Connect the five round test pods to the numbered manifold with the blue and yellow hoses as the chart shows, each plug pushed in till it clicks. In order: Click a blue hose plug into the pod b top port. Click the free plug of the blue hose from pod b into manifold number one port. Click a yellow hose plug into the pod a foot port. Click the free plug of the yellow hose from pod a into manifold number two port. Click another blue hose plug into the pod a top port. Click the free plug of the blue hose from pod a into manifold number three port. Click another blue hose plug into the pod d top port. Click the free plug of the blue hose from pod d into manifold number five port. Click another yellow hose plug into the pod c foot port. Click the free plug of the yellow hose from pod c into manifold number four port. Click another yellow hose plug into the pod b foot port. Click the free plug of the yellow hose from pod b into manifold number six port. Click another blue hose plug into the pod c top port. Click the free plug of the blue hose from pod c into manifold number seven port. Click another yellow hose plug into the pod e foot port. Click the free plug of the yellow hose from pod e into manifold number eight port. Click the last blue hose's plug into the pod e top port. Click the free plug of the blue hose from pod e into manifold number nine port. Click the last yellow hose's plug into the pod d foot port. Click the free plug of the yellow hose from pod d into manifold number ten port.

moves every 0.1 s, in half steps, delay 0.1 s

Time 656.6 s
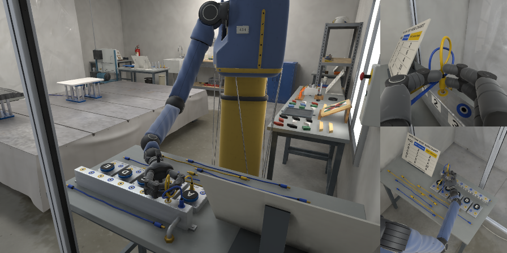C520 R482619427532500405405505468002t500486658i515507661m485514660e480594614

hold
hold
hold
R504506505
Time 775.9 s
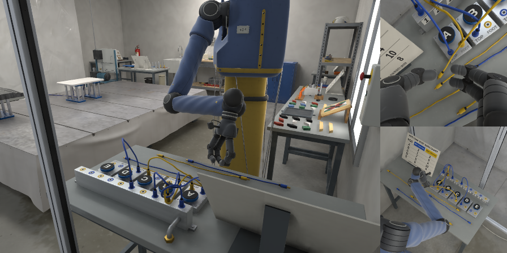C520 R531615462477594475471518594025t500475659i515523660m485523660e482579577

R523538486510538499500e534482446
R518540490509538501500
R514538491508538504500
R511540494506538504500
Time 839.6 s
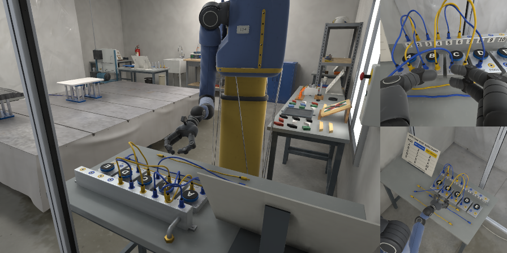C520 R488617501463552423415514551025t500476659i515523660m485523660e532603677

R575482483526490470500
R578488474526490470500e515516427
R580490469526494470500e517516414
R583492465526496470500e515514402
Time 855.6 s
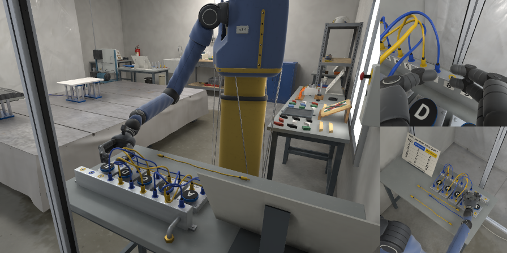C520 R420617481483527405402485514024t500476658i515522660m485523660e471590668

R488476553516518535500
R490476556515516533500
R490476558517516532500
R490476563520514533500
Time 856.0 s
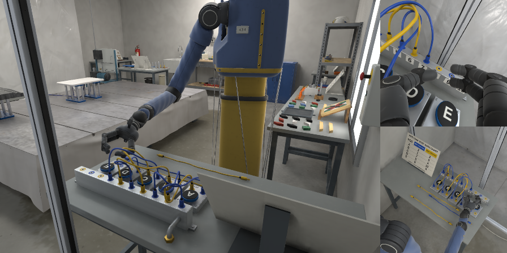C520 R417612492466531411411460521024t500476658i515522660m485523660e474589678

R490476565522514533500e503488541
R494478570523512530500
R506478574528510526500
R523482574531508523500
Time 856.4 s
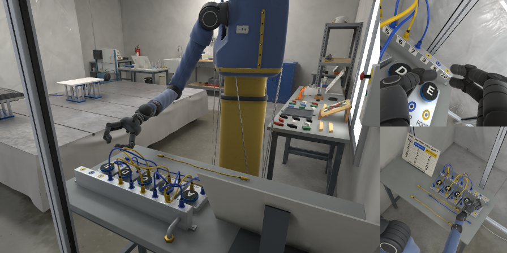C520 R415609506451535420424438519024t500476658i515522660m485523660e475586687

R541484571534506520500
R553488564537504517500e507492527
R560488558540502512500e499494517
R562494553540498505500
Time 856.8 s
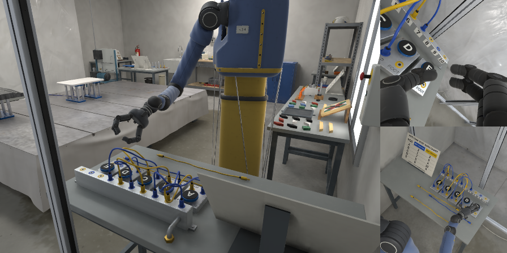C520 R423606521444547431433426504024t500476658i515522660m485523660e476584694

R565496548540496501500
R563494542541494497500
R563494538540492495500
R558496533537492492500
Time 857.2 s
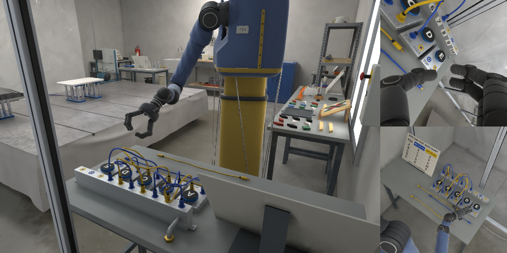C520 R435606531446564445434428480024t500476658i515522660m485523660e472582694

R556500527535490490500
R553498524532490489500
R552500522530490490500
R551502519526490489500
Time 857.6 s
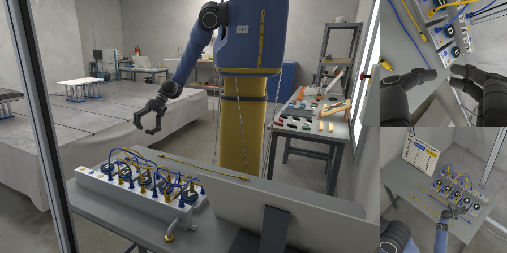C520 R446607538454578458432439460024t500476658i515522660m485523660e485590690

R550504517525488487500
R556510517528484484500
R559514518530482483500
R554526515532480483500
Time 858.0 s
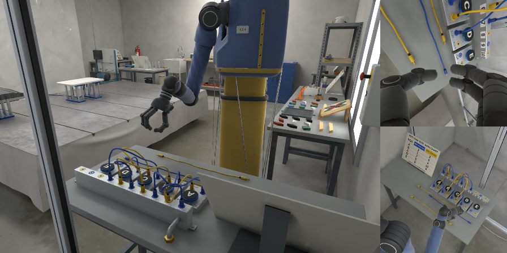C520 R456608542466589469433454442024t500476658i515522660m485523660e511601677

R544540512532480481500
R535550509529478480500
R528556507527476480500
R520558504525474479500
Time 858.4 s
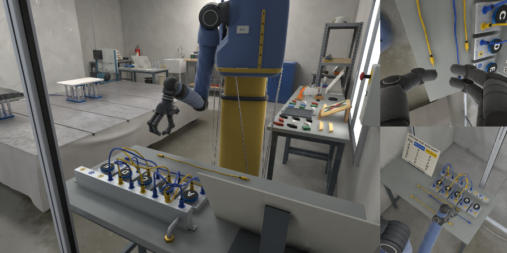C520 R465618545482597484439477425024t500476658i515522660m485523660e525605664

R513560502523474480500
R511562501521474480500
R506558500516478484500
R503544501509488490500
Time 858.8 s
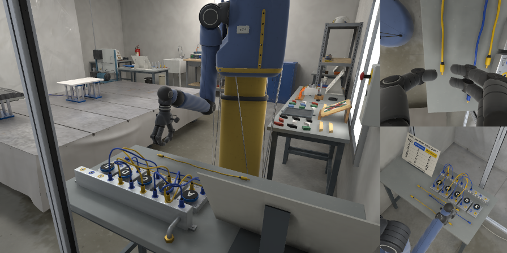C520 R467631546498600498452497412024t500476658i515522660m485523660e533607653

R503526501
R501510504
hold
hold
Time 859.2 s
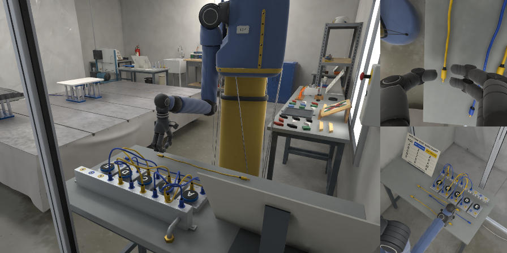C520 R468636546500600501455501411024t500476658i515522660m485523660e534607652

hold
R500518500500504500500
R499538498500508500500
R502544499
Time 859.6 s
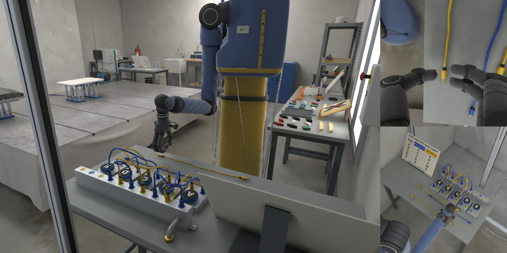C520 R467639546501600501453501412024t500476658i515522660m485523660e534607653

R502538499
R503528501
R503518501
R503506501
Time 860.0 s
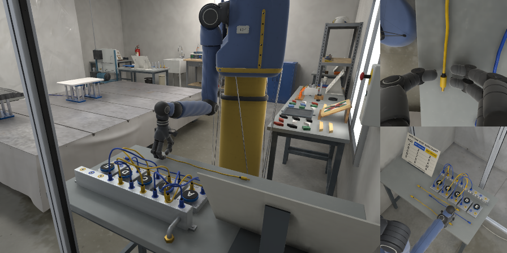C520 R467647546501600501452501412024t500476658i515522660m485523660e535607653

hold
hold
Rt500504500i500496500m500496500
Rt500505500i500495500
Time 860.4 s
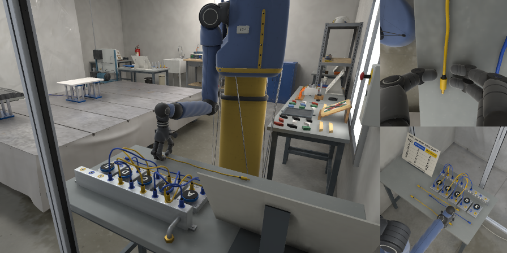C520 R467648546500600501452501412023t500477658i515522660m485522660e536607654

Ri500495500m500495500
Rt500503500i500495500m500495500
Rt500503500i500495500m500496500
Rt500503500i500495500m500495500
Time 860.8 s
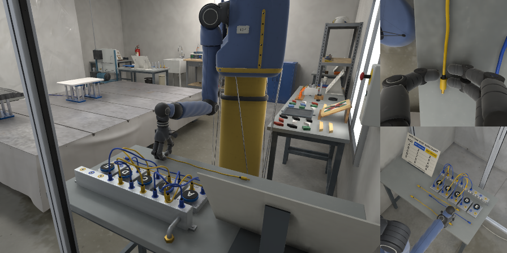C520 R467648546500600501452501412012t500481659i515515660m485517660e536607654

Rt500503500i500495500m500495500
Rt500504500i500495500
Rt500504500i500495500m500495500
Rt500500499i500499500m500499500
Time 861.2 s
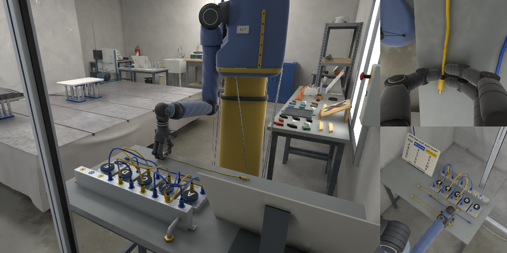C520 R467648546500600501452501412004t500485659i515510660m485513660e536607654

Rt500503497i500497498m500496498
Rt500507496i500494497m500493497
R501496502t500510495i500493496m500492496
R501484502t500509496
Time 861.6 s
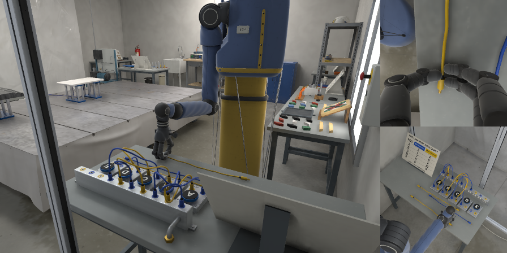C520 R467648546500600501452501412002t500486658i515508660m485512660e536607654

R501470502499502503500
R496446506491504511500i500494497
R489430510486508522500
R476422517482512527500
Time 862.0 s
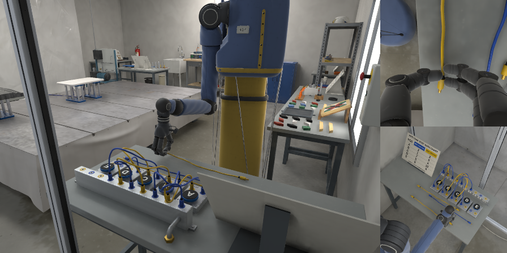C520 R466638546492600496449492414001t500486658i515508660m485512660e531606660

R465428522480516528500
R451440525477518527500
R444452523475520525500
R439464514472520522500
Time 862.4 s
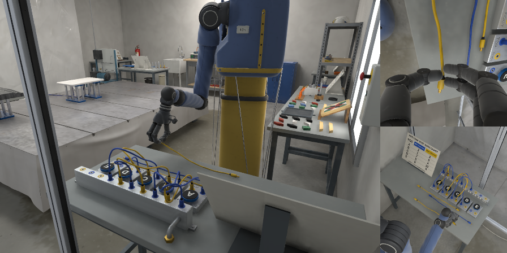C520 R456626550472595483443469424001t500486658i515508660m485512660e516601679

R439472506471520520500
R438478498470522519500
R441484493469522515500t500505498i500496498m500494498
R445490487468522511500t500503499i500498499m500496499
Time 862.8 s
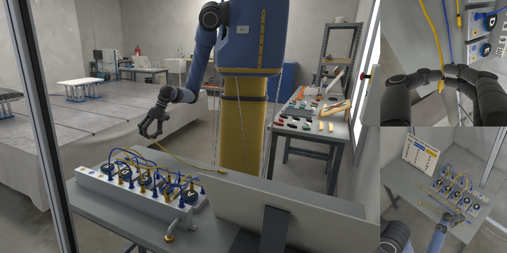C520 R442621550458585470437448442001t500486658i515508660m485512660e502594692

R450494483465522508500e520498516
R454496482464520506500e549508509
R459500480463518502500e582520493
R461500479461518498500e596526478
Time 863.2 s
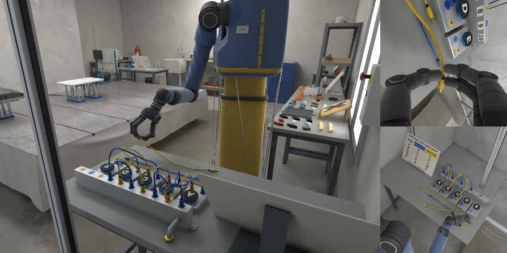C520 R432620545450575457432435466002t500486659i515509660m485512661e508595694

R466502480463516496500
R470504479462514494500
R471506478461514492500
R473504477461512490500
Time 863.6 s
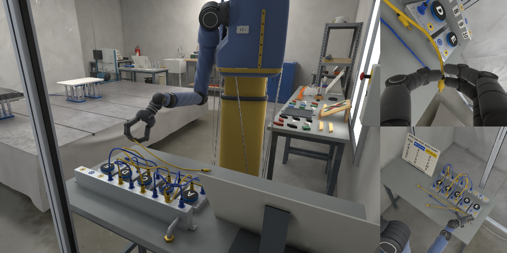C520 R425620540448565444426433491002t500486659i515509660m485512661e523600688

R474504479460510488500e527506487
R478504480462510488500e520504489
R478506480461510486500
R482506479463508483500
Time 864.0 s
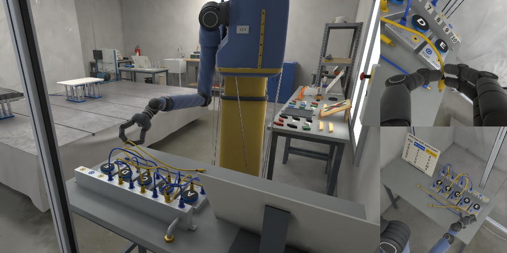C520 R419621535449553432420441514002t500486659i515509660m485512661e528601685

R483506480463506483500
R485506482463504483500
R485506482463504483500
R485504482463504483500
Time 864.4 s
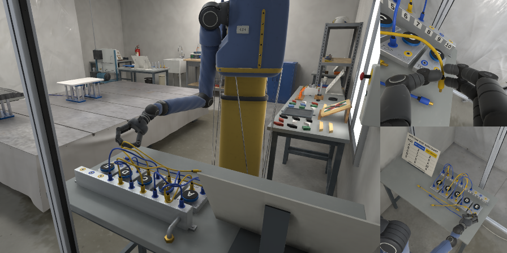C520 R416623530452540422415458530002t500486659i515509660m485512661e531602681

R487504479464502482500
R487504481464500482500
R487504481464500481500
R488504483464500481500
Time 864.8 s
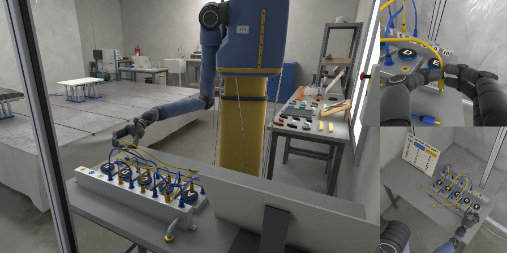C520 R413624525456526414411479540002t500486659i515509660m485512661e531603676

R489504480464498481500
R485506474469498483500
R482506466477498487500
R485506467487500494500
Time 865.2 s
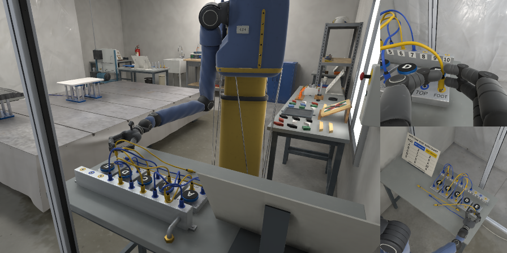C520 R409625520459512409409499541002t500486659i515509660m485512661e529605668

R489502474
R496500489
R501496497
hold
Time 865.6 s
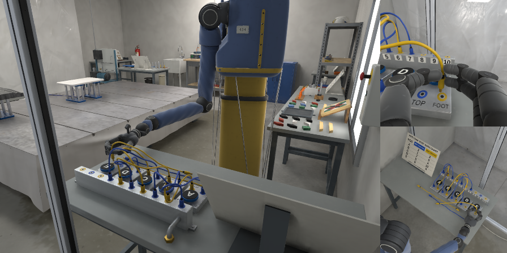C520 R408626516459510409409500541002t500486659i515509660m485512661e527605664

R503496501
hold
hold
hold
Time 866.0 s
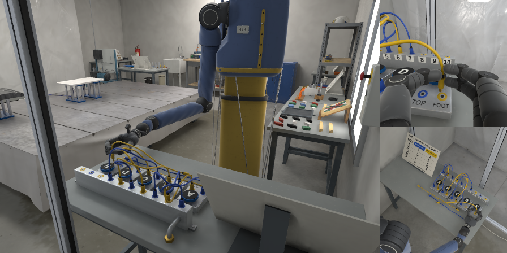C520 R408626516459510409409500541002t500486659i515509660m485512661e527605664

hold
hold
hold
R503504509502498506500
R503510516504498511500
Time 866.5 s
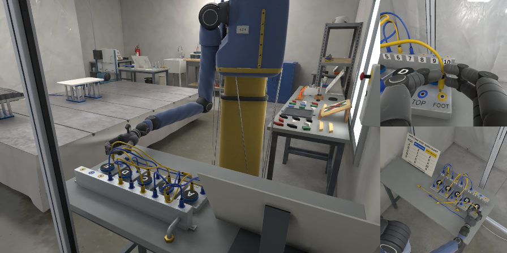C520 R408626516459510409409500541002t500486659i515508660m485512661e527605665

R502510512
R501504502501500504500
R501504496
R501504496
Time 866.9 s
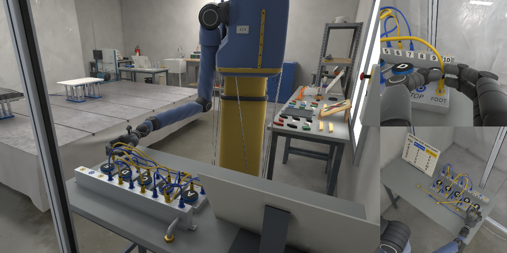C520 R408628517459510409409495540002t500486659i515508660m485512661e526605666

R499504496
R499504498
R500506500
R501504502
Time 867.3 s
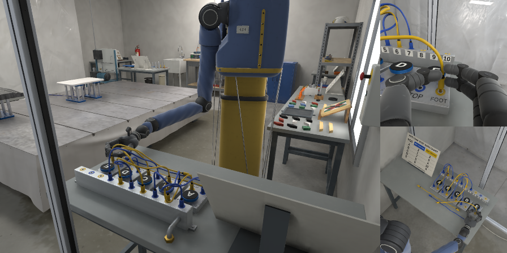C520 R407630516459510409409494540002t500486659i515508660m485512661e526605665

R503502501
R503500501
hold
hold
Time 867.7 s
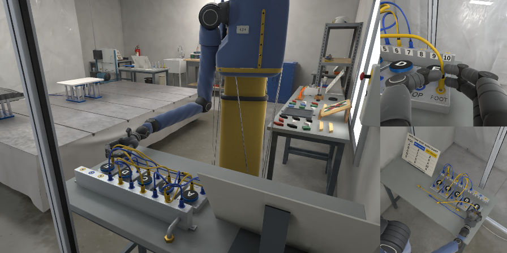C520 R407631516459510409409494540002t500486659i515508660m485512661e526605665

hold
R503504503
R504508505
R503512503
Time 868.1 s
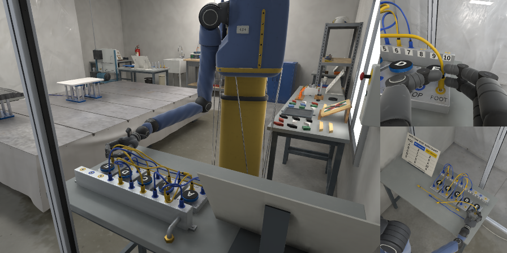C520 R407631517459510409409494540002t500486659i515508660m485512661e526605665

R500512500
R501514502
R504518507
R504520505
